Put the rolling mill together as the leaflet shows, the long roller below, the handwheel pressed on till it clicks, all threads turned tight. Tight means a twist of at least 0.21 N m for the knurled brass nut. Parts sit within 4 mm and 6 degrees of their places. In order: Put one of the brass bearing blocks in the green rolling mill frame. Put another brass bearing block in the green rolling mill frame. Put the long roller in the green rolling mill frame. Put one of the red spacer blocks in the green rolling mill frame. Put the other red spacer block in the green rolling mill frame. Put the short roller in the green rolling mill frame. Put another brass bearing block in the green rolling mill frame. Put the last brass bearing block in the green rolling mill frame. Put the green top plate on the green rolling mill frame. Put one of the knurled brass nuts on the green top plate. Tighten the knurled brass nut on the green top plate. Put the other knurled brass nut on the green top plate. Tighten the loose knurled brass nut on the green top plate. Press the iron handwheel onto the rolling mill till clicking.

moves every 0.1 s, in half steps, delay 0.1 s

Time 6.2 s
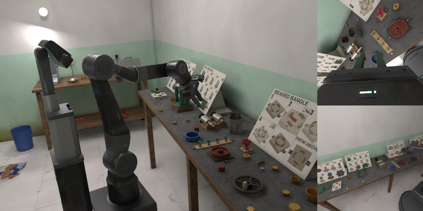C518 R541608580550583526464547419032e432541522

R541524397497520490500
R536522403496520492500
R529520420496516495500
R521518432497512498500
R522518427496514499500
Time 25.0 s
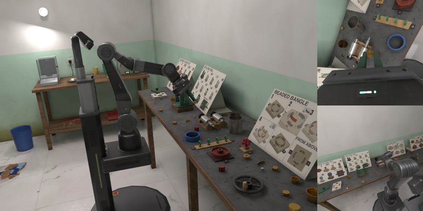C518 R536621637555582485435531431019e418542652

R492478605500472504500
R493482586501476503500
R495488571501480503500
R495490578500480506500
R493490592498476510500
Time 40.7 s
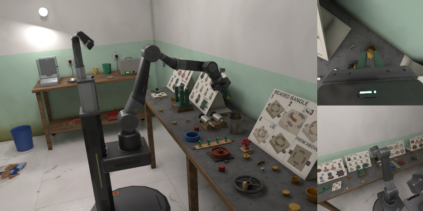C518 R592630677552585507566465434020e475548665

R429474564519514495500
R440480551517512500500
R449484542513510505500
R443482546511512511500
R430478556510516517500
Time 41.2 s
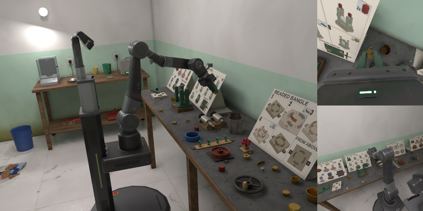C518 R576624691553584512557475422020e460544665

R418474564510518523500
R412476568508520529500
R410476567504522532500
R413476566501522535500
R414476564499520534500
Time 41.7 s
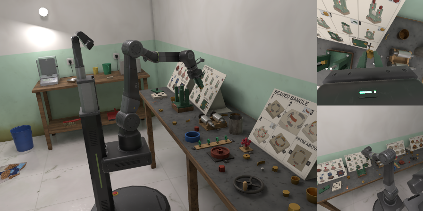C518 R556619707535593509546491412020e453543665

R417478561497520533500
R426478554496518531500
R438482546498516527500
R448488537497514523500
R456494530496512520500
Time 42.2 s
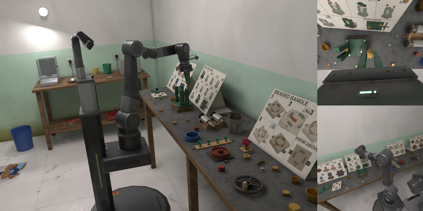C518 R535613723508600502530500405020e454543671

R467510523496508516500
R476524516498506510500
R486520507
hold
R498498499500500500500
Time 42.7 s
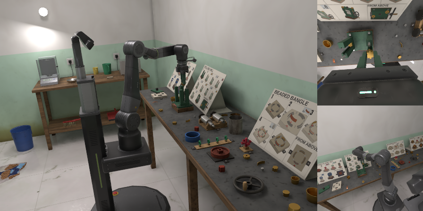C518 R530617727501600500526500403020e455544673

hold
R498500499498500499500
R493504497490500498500
R485512494482500497500
R479516494476500495500
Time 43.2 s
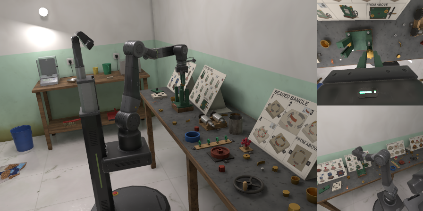C518 R529618726502600493526493404020e455544675

R479516494475502492500
R482514497479502494500
R488512497486500497500
R493512495494500500500
R495512496
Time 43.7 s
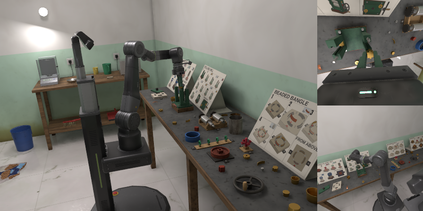C518 R525622726506597478524477406020e455545678

R496510499498500499500
R498510499498500499513
R501506498500500500500
hold
R499498497
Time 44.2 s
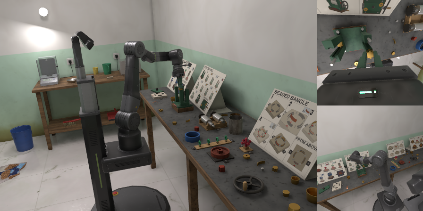C518 R525625726506597477524476406021e455545679

hold
hold
R499500497502500501500
R499498497508500501500
R499494497516500504500
